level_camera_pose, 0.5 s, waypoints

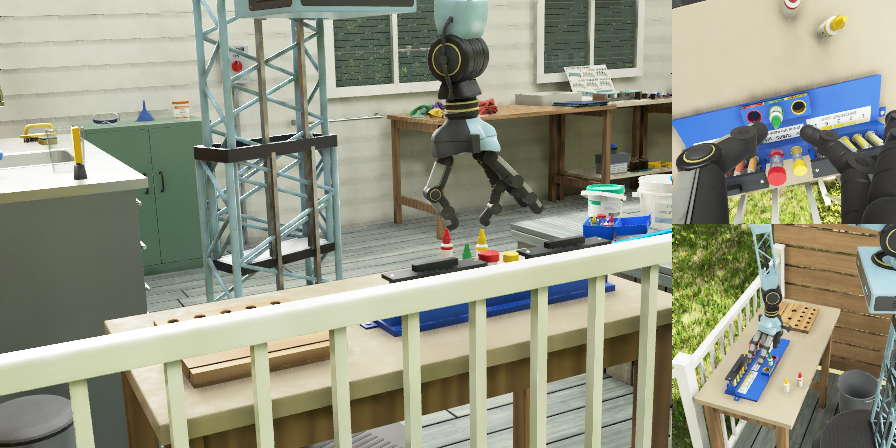R 224 293 1373, 6 100 1, 98 -6 17, 38, tips 0 -32 176, 30 117 163, 0 30 178, -30 116 164. Camera 432, -1 21 98, 100 5 0
R556573593506600501598494517038t500500500i500500500m500500500r500500500

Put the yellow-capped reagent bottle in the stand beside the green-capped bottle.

R567579627506600503590493544040t500498500i500507494m500501500r500507493
